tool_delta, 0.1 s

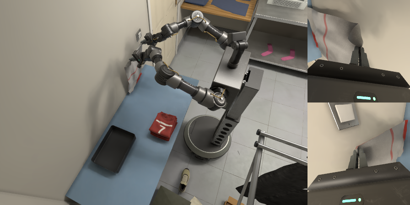R -166 1115 1281, -77 53 35, 48 85 -22, 6. L -253 1116 1089, -77 53 35, -48 -85 22, 4. Base. Camera 1573, -5 85 52, 100 6 0

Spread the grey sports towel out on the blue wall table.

R500534496496500500502 L500466496504500500496 B500500500
